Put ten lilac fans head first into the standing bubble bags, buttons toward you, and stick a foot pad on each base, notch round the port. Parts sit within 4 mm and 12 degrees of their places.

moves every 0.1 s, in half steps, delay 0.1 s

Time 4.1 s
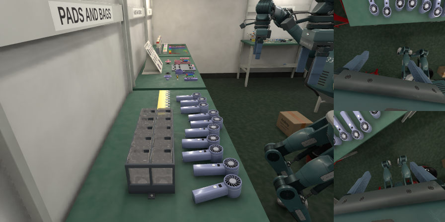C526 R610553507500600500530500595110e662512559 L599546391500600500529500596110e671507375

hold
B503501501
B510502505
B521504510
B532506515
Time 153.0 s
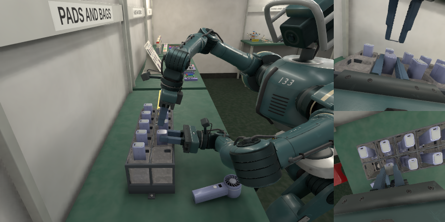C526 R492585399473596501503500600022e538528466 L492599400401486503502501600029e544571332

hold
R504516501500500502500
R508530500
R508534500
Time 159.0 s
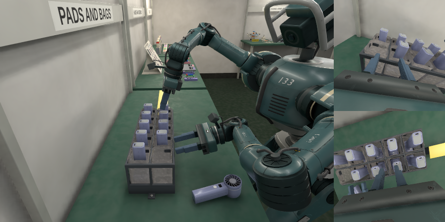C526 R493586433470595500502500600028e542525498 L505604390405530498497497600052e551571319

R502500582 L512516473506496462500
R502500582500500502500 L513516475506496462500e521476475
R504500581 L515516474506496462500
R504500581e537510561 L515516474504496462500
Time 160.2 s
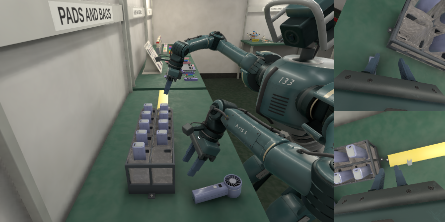C526 R496593486467594501502500600028e567540539 L515614372463593498483496599052e564562304

R502558555e529530528 L519512475506496462500
R503560551 L519512475504496462500
R503562551 L519510475503496460500
R503560549500500502500e526546523 L519508475504496462500
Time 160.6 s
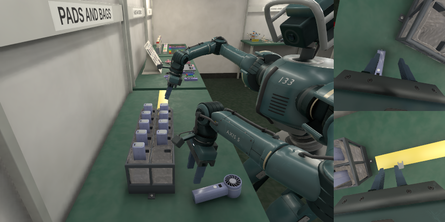C526 R497604496466594501502500600028e571545544 L519616368487599500480497598052e565562303

R502552545 L517508476504496464500e495498505
R502540534 L514506480504498472500
R501526522 L509502488504498481500
R500514510 L505502495502498489500
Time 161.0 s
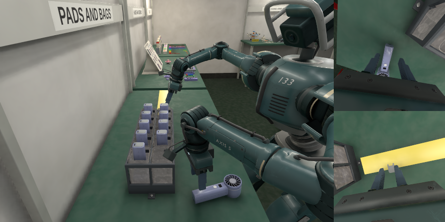C526 R497615505466594501502500600028e576553548 L522618363511599503477500597052e565562304

hold
hold
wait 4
R500498498
hold
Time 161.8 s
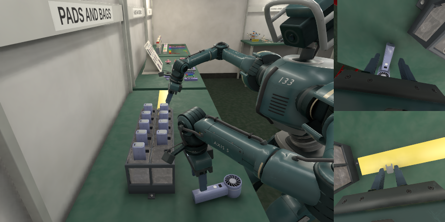C526 R497616506466594501502500600028e577553548 L522618363513599503476500597052e564563304

hold
hold
R502512502 L500524498
R502524502 L500550498
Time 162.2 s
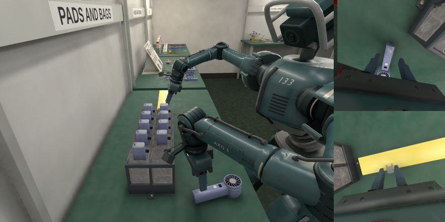C526 R497615505465594501502500600028e576553548 L522618363513599503477500597052e564563304

R502526500 L502566500
R502522500 L500566500
R502518500 L500556500
R500514500 L500540500
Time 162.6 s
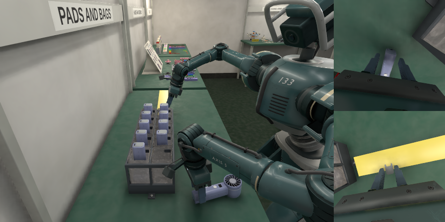C526 R498621506466594501502500600028e576555548 L522632362514599503477500597052e564568304

R500508500 L500520500
R500504500 L500506500
hold
R500500500500500500488 L500500500500500500468
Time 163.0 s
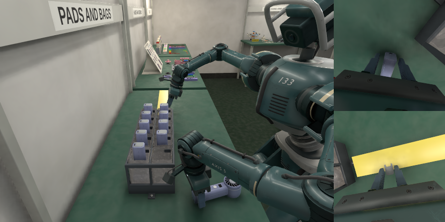C526 R498622505466594501502500600028e576555548 L522635362513599503477500597052e564570304

hold
hold
hold
hold
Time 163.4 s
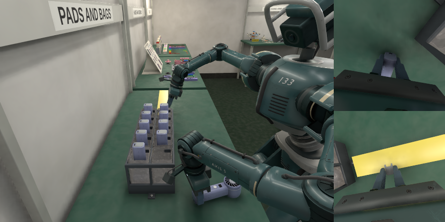C526 R498622505466594501502500600022e576555548 L522635362513599503477500597030e564570304

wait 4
R500500502
hold
hold
R502486502 L502482500497500507500
R502470498 L502460500498502517500
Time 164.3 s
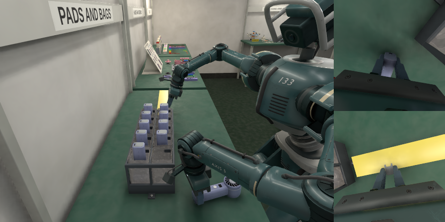C526 R498622506466594501502500600022e576555548 L522635362513599503477500597029e564570304

R504460489500498500500 L502436500498504525500e524466478
R503452477500494498500 L502422500497504531500
R500444463500490498500 L498414502495504534500
R497436453502486498500 L495416505495504534500
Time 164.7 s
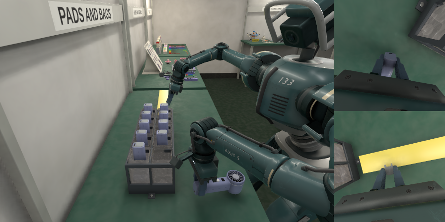C526 R498614503466594500500500600022e576554548 L523623362495600501479498598029e569564300

R499432449501484496500 L488418509496504536500
R499432449501486496500 L483420514496504536500
R499432449500486498500 L478420519496504536500
R498434445500486498500 L476422522496504536500e495466507
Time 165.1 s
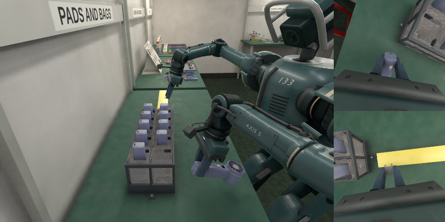C526 R498600493468595497489499599022e571548544 L520605364469595499483496598029e572559298

R498440439500486498500 L474422522496504536500
R499450433502486498500 L476422520496506536500
R499464424502488498500e463458457 L476422520495506534500
R500474418500488498500 L476420522494504536500
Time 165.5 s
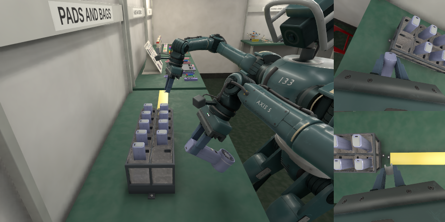C526 R497587480470595494479499598022e564541538 L515589369444583497488495599029e571552300

R499488416500490498500 L476422522496504536500
R499496414500492498500 L476424522496504536500
R499502414500494498500 L473434518496504536500
R499502416498494500500e462480443 L469446517496504536500
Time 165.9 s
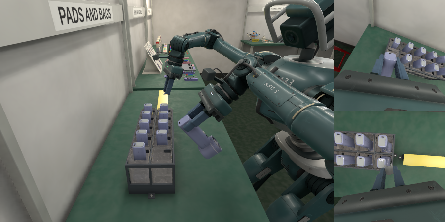C526 R497584462472596493472499596022e555534527 L510572374424565497492495600029e569547303

R499502416500492500500e466480440 L467460516496506536500
R499500414500492498500e464484434 L464474514494506538500e493506504
R498502412500492498500e466490432 L461488511494504538500e491514504
R497502415500494500500e470492433 L460496511496504536500e489522505
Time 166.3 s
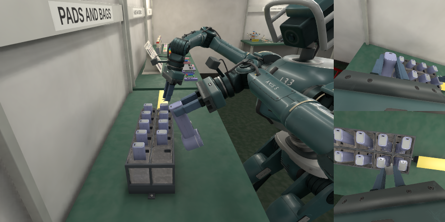C526 R496584443474596491467499594022e547530514 L503563377409542498497497600029e567547304

R500502420500494500500e473494434 L459498509495504534500e488528503
R499502426500494498500e478496439 L461498509495506534500e488528503
R499502443 L471498507496504528500
R499500461498496500500 L481498506498502519500
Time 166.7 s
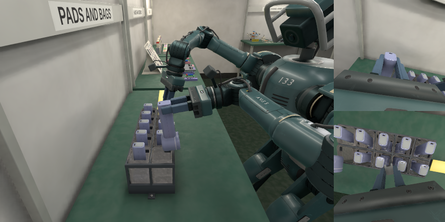C526 R496584426475596490463500593022e541529499 L494562380401517501501500600029e564552305

R500498482 L491496504498502511500
hold
hold
hold
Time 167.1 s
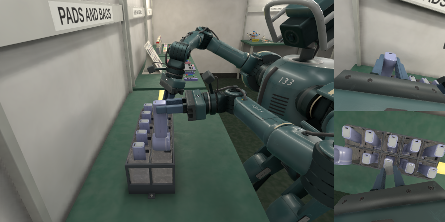C526 R496584421475596489461500592022e539529495 L491562381400508502503501600029e563555306

L500518500
L502540500
L502562500
L500574500e493534506
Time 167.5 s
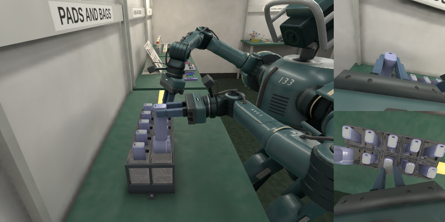C526 R496584421475596489461500592022e539529495 L492566381400508502503501600029e563557306

L500580500e493536504
R499500496e500500498 L500582500e495542505
R497500480500506500500e497494476 L500582500e495544505
R496502458502514500500 L500576500e496542509
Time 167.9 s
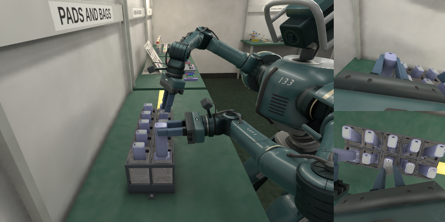C526 R496584421475596489461500592022e539529495 L492583381400508502503501600029e562566306

R494502431502520500500 L500560498e497530507
R492502412500526500500 L502544500e497520507
R490502404498528500500 L500530500
R490502404498528502500 L500522500
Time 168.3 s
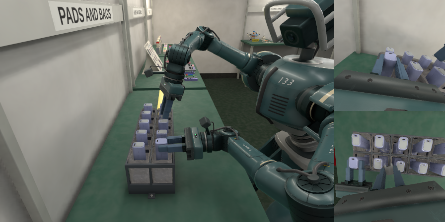C526 R494585407474596493474500597022e538528479 L492596381400508503503501600029e561572308

R490502404500528502500 L500512500
R492502410500528500500
R494502430498522500500
R495502452498514502500
